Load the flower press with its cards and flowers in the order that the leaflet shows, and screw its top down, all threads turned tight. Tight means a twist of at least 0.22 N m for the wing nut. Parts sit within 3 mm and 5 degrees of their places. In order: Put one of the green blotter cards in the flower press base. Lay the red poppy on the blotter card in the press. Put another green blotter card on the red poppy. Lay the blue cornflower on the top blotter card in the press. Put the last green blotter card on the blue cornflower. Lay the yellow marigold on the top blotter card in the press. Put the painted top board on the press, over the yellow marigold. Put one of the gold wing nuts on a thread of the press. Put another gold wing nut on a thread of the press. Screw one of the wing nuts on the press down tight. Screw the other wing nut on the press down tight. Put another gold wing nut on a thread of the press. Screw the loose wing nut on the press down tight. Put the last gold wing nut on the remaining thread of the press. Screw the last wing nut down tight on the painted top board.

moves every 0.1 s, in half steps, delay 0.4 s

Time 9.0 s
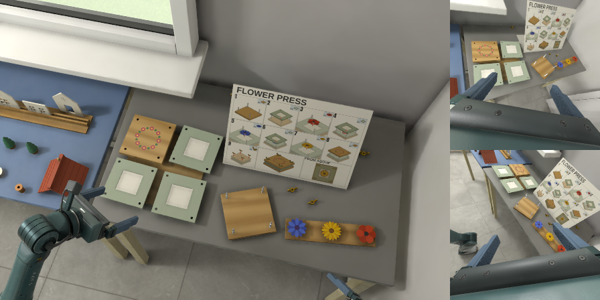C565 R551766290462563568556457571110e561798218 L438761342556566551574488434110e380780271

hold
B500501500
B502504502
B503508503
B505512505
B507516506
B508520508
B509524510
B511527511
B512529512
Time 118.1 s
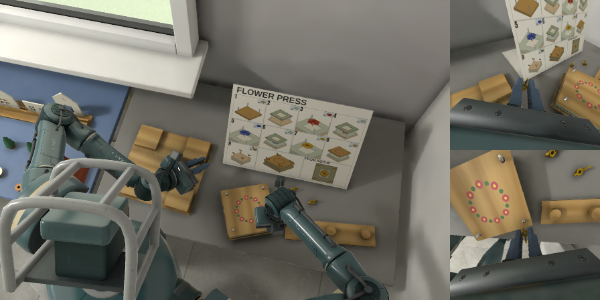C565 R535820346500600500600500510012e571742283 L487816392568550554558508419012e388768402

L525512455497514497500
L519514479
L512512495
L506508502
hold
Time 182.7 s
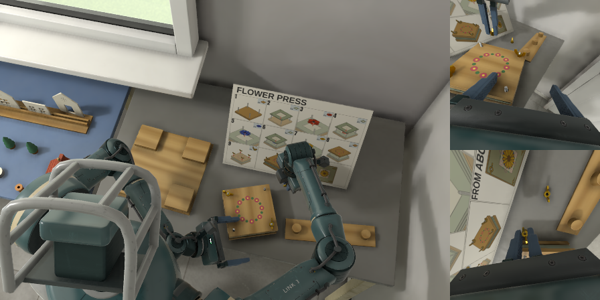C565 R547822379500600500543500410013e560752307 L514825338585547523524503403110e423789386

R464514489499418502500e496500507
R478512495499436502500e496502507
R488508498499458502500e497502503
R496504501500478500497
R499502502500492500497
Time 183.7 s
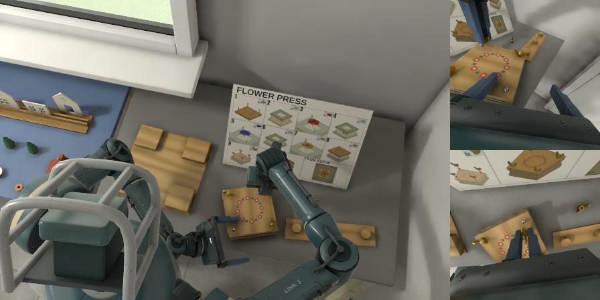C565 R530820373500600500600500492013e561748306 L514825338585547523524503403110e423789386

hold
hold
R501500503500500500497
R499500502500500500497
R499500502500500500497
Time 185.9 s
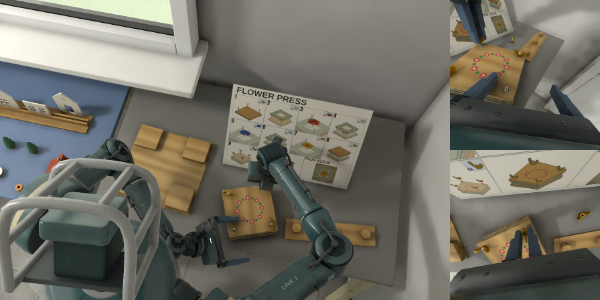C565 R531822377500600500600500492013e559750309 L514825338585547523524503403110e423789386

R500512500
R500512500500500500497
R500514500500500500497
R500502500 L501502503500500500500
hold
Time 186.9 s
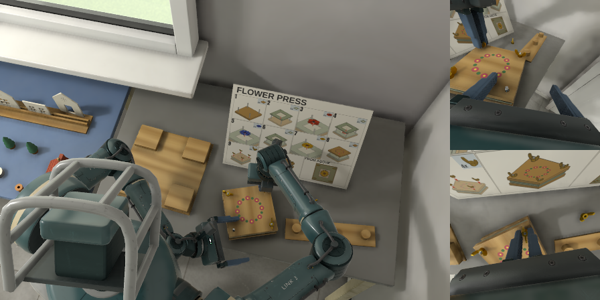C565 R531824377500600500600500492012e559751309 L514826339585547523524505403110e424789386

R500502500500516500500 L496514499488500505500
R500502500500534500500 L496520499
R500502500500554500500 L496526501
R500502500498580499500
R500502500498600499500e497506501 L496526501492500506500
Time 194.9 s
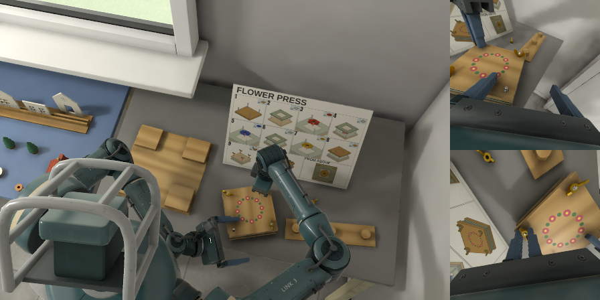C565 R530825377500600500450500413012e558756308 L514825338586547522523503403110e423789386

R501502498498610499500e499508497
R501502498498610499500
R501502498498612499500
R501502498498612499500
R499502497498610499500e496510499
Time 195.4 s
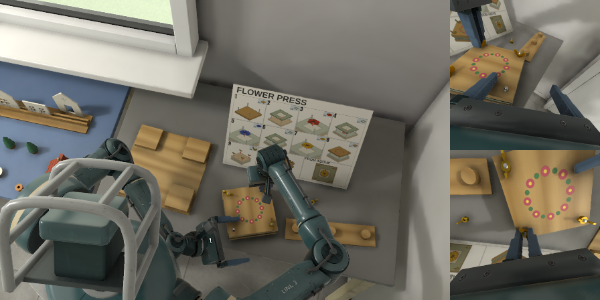C565 R531825377500600500400500497012e558758307 L514825338586547522523503403110e423789386

R499502497498610499500
R499502497498612499500
R498502499498612499500
R498502499498610499500e496512499
R498502499500606500500
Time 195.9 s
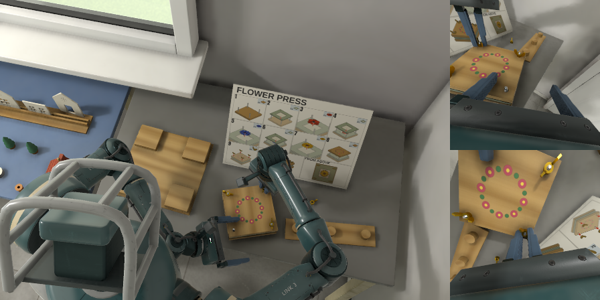C565 R531825377500600500444500583012e557761306 L514825338586547522523503403110e423789386

R500502500500586500500
R500502500500560500500
R500502500498532499500
hold
R499502502500502500500
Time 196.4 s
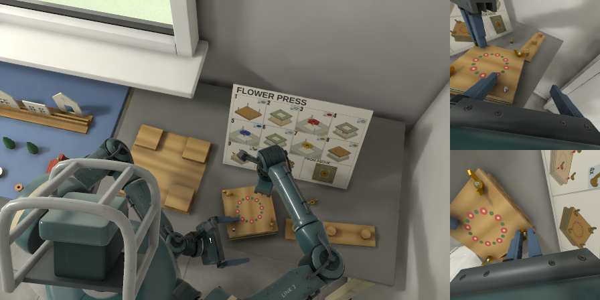C565 R531825377500600500540500592012e556765305 L514825338586547522523503403110e423789386

hold
hold
R500502500500478500532
R500502500500454500500
R501502503499426502500e505484504
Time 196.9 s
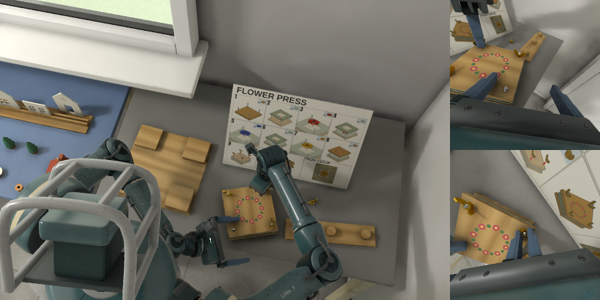C565 R531825377500600500565500576012e556766305 L514825338586547522523503403110e423789386

R501500503499404502500
R502500501499392502500
R500502500499388502500
R502502501499388502500e505480504
R501502503499388502500
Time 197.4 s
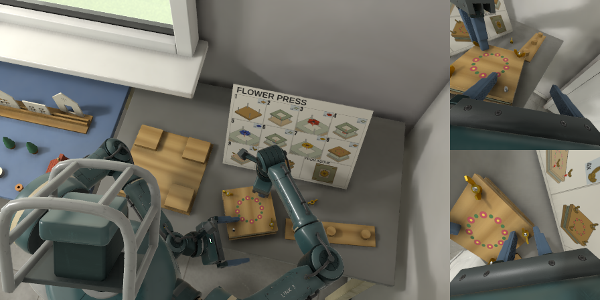C565 R531825377500600500529500596039e556765306 L514825338586547522523503403110e423789386

R501500503501388503500
R500502500501388503500
R502500501500388500500
R501500503500390500500e503484505
R499500502499390502500
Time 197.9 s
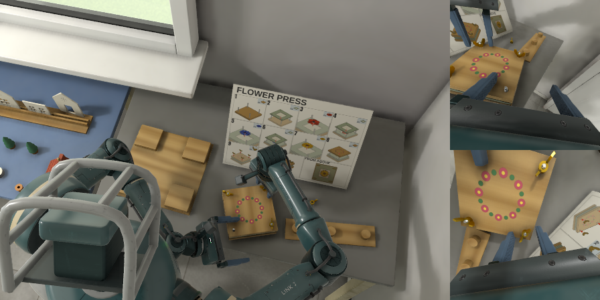C565 R531825377500600500434500575044e557761307 L514825338586547522523503403110e423789386

R500502500499392502500
R502502501499412502500
R502502501500442500465
R502502501500488500500e503492499
R500502500500532500500
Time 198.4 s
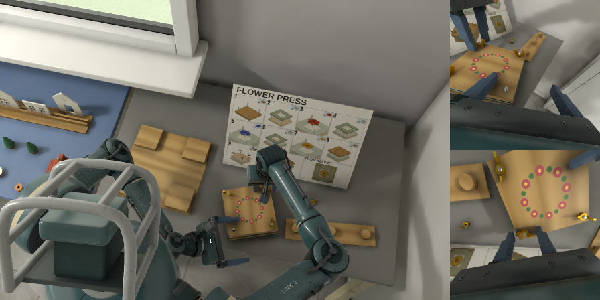C565 R530825377500600500403500475044e558758307 L514825338586547522523503403110e423789386

R502502501500572500500
R497502501500598500500
R499502502500610500500
R499502502500612500500e498508499
R501502503498612499500
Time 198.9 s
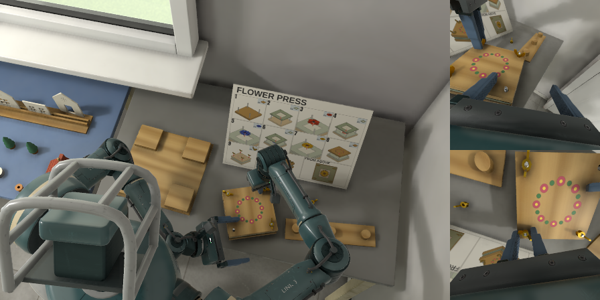C565 R531825377500600500405500468019e558757308 L514825338586547522523503403110e423789386

R502502501499612497500
R502502501501612498500
R502502501501612498500
R502502501500612500500e497512497
R502502501500612500500
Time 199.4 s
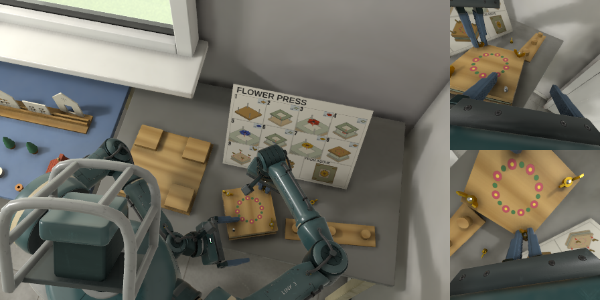C565 R531825377500600499421500562012e557760307 L514825338586547522523503403110e423789386

R502502501499612497500
R503502499499608497500e496510499
R503502499500586500500
R503502499500560500500
R503502499500532500500
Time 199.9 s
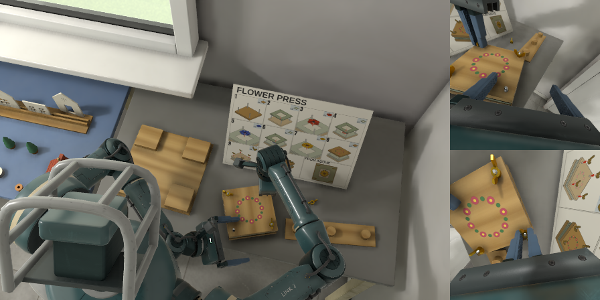C565 R530825377500600500522500598012e556765306 L514825338586547522523503403110e423789386

R503502499498512499500
hold
hold
R503502499500478500533
R503502499500454500500
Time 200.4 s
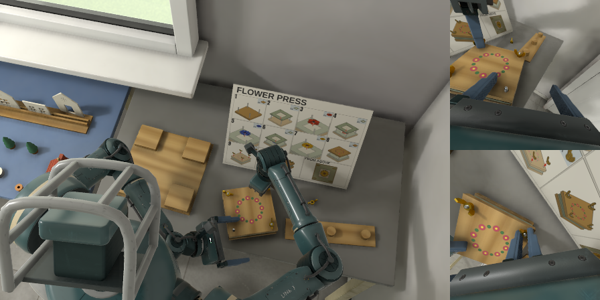C565 R531825377500600500564500577012e556766305 L514825338586547522523503403110e423789386

R502502501500424500500
R499500502499402502500e505482506
R499500502499390502500
R502502501499388502500
R502502501500388500500
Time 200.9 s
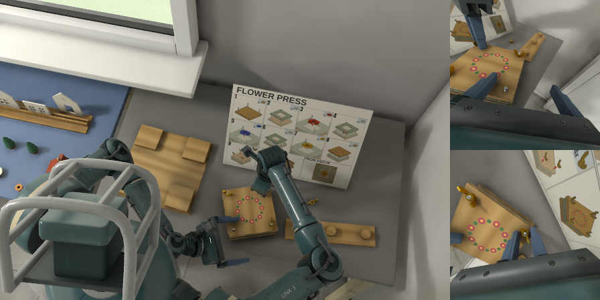C565 R531825377500600500547500588028e556766305 L514825338586547522523503403110e423789386

R502502501500390500500e505482504
R499500502499388502500
R499500502499388502500
R499502502499388502500
R500502500499390502500e503486503
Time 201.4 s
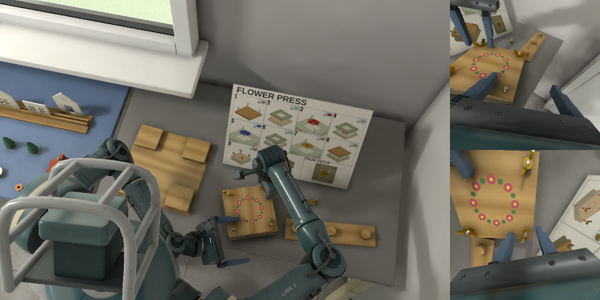C565 R531825377500600500451500587045e557762306 L514825338586547522523503403110e423789386

R502500501499390502500
R502500501499392502500
R502502501500412500500
R499502502500442500465
R499502502500488500500
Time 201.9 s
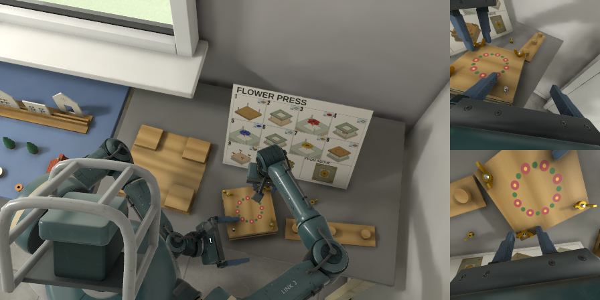C565 R530825377500600500400500504045e558758307 L514825338586547522523503403110e423789386

R502502501500532500500e499500502
R502502501500572500500
R500502500500598500500
R500502500500610500500e499510497
R500502500500612500500
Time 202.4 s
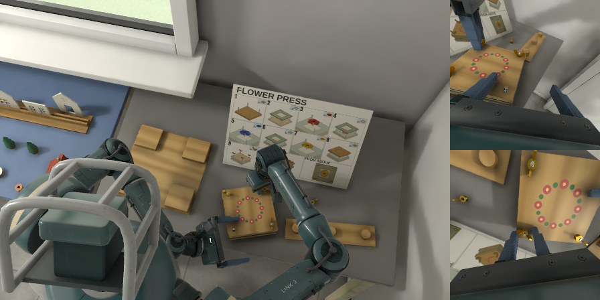C565 R531825377501600500408500462021e558757308 L514825338586547522523503403110e423789386

R500502500500612500497
R500502500500612500500e499510497
R500502500498612499500
R500502500499612497500
R500502500499612497500
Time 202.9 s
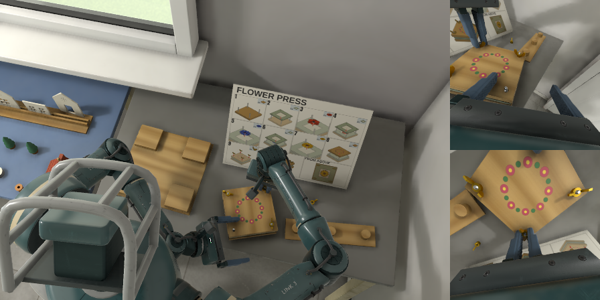C565 R531825377500600500411500545012e558759307 L514825338586547522523503403110e423789386

R500502500500612500500e497512497
R500502500500610500500
R500502500500606500500
R500502500498588499500
R500502500498562499500
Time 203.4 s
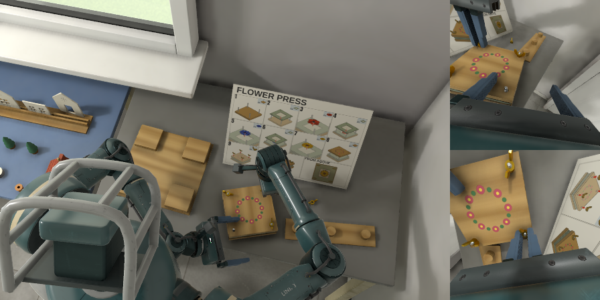C565 R531825377500600500492500600012e557763306 L514825338586547522523503403110e423789386

R500502500500532500500
hold
hold
R500502500500480500533
R500502500500456500500e505486504
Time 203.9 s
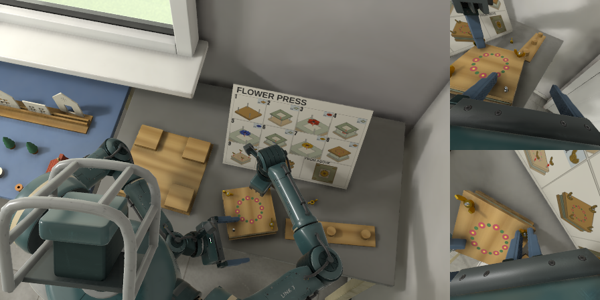C565 R531825377500600500564500577012e555766305 L514825338586547522523503403110e423789386

R504502501500424500500
R504500501499402502500
R502502501499392502500
R501500503500390500500
R501500503500388500500e505480506
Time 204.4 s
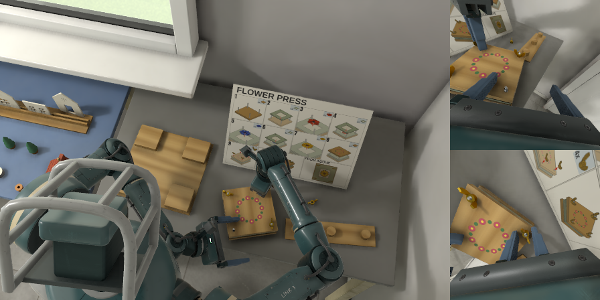C565 R530825377500600500547500589031e556765305 L514825338586547522523503403110e423789386

R499500502499388502500
R502502501499388502500
R500502500499388502500
R500502500499388502500
R499500502499388502500e503484505
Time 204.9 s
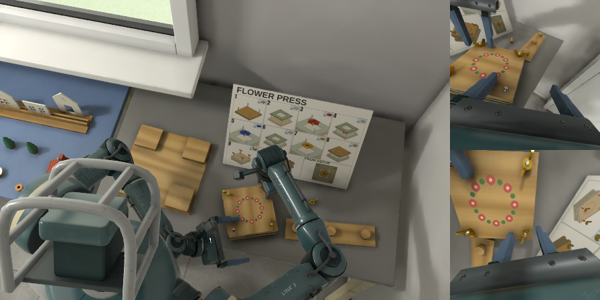C565 R531825377500600500442500582045e557761307 L514825338586547522523503403110e423789386

R502502501500390500500
R502502501500394500500
R502502501499414502500
R501500503499442502465
R499502502500488500500
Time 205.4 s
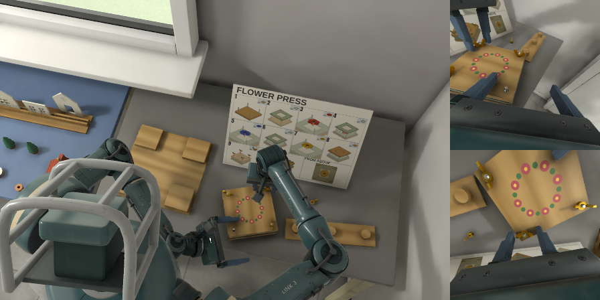C565 R531825377500600500400500504045e558759307 L514825338586547522523503403110e423789386

R500502500500532500500e499498502
R500502500500572500500
R503502499500598500500
R501502498498610499500
R498502499500610500500e498508499
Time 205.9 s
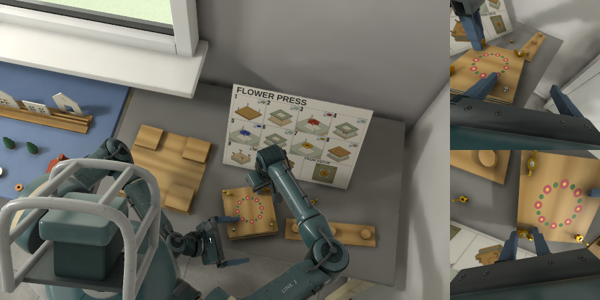C565 R531825377501600500410500457027e558757308 L514825338586547522523503403110e423789386

R496502499499586502500
R496502499499558502497
R496502499499542502506
R496502499499540502500
R496502499499540502500
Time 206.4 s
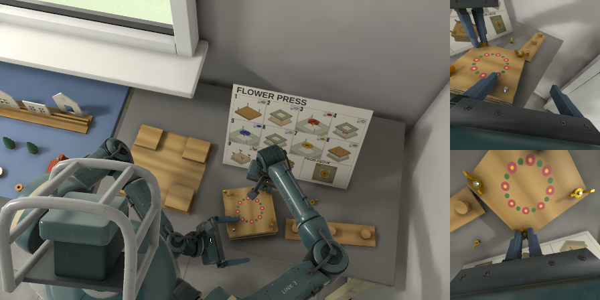C565 R531825377501600500409501541013e558759307 L514825338586547522523503403110e423789386

R496502499499540502500
R494502498499540502500
R494502498499540502500
R494502498499540502500
R494502500499540502500e500500500
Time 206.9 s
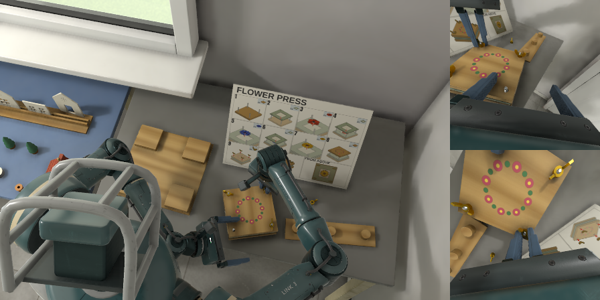C565 R531825377501600500432501573013e557761307 L514825338586547522523503403110e423789386

R494502500501540503500
R494502500501540503500
R494502500501540503500
R494502500501542503500
R494502500501542503500
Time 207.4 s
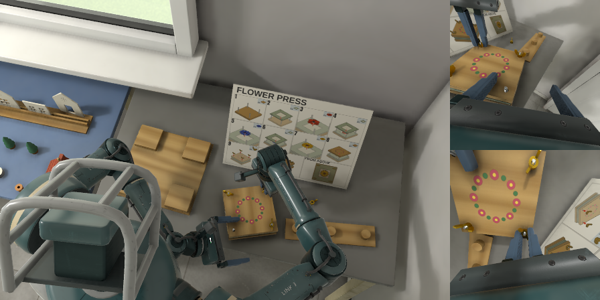C565 R532825377502600500460501592013e557761307 L514825338586547522523503403110e423789386

R494502500499540502500
R494502500499540502500
R493502502501546503500
R493502502501572503500e499506497
R500502500500498500500 L500500500500500500500
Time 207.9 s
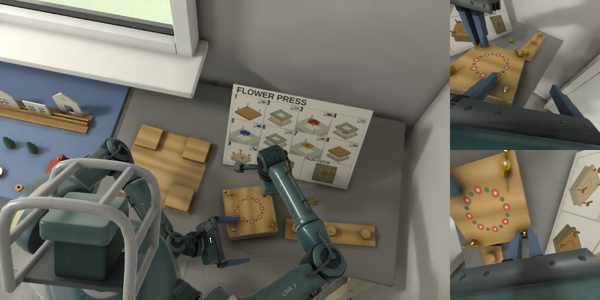C565 R532825377501600500490500599013e557763306 L514825338586547522523503403110e423789386

hold
hold
R502500501 L502502501
hold
hold
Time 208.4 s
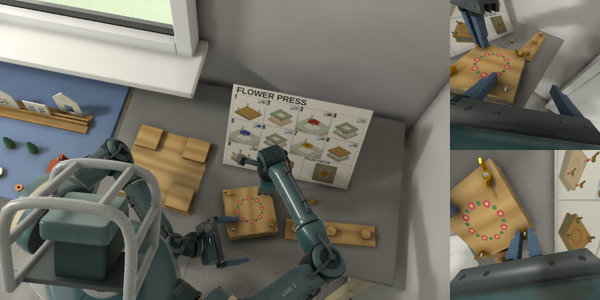C565 R531825377501600499507501600012e557763306 L514825338586546523523505403110e423789386

L497506501495500503500
R502500501500502500500 L497514501492498506500
R502500501500512500500 L496520501492498506500
R502500501500524500500 L496524499
R502500501500534500500 L494526500
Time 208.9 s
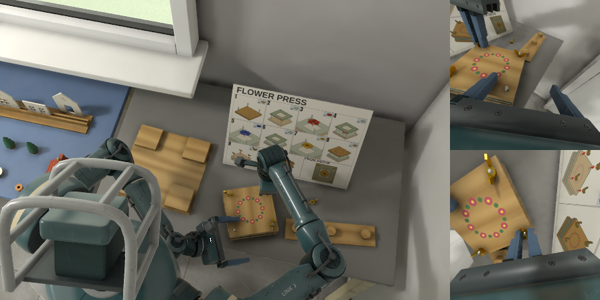C565 R531825377501600499507501600012e557763306 L514825338586547522523503403110e423789386

R502500501501536498500
R502500501501528498500
hold
R499500502500506500500
hold
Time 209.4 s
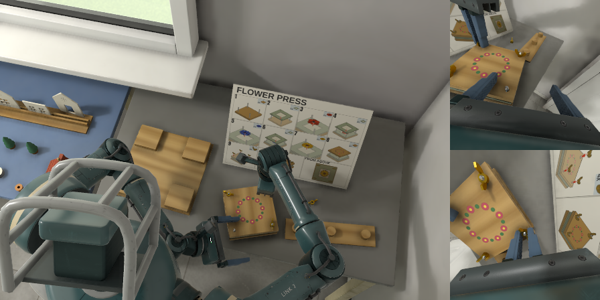C565 R532825377501600499527501596013e556764306 L514825338585547522524503403110e423789386

R499500502500502500513
L496518499
L496508499
L497492503
R502500501 L498472512
